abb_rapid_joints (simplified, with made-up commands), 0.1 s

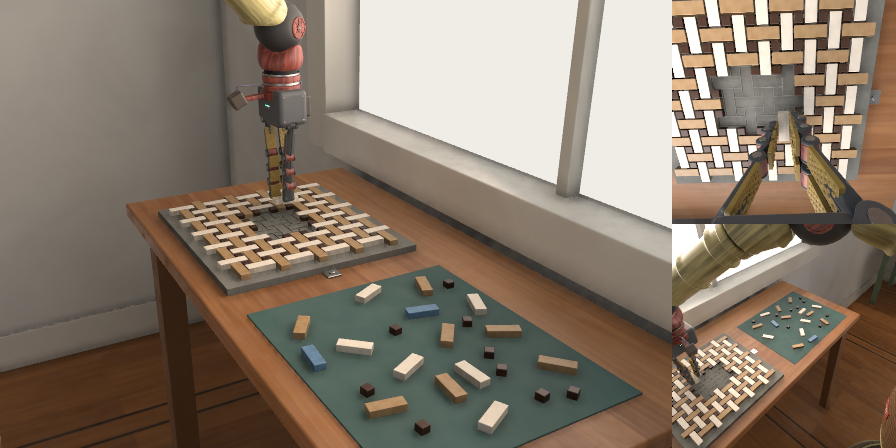R joints -9 56 16 55 0 53 28, 793 121 61, -1 0 -100, 32 95 -1, 15. Torso joints 249. Camera -22 -734 469, 69 62 -38, 67 -74 0
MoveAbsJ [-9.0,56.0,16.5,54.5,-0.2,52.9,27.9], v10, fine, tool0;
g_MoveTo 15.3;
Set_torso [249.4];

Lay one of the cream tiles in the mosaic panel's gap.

MoveAbsJ [-9.6,56.9,16.4,53.8,-0.2,52.4,29.3], v100, fine, tool0;
g_MoveTo 12.2;
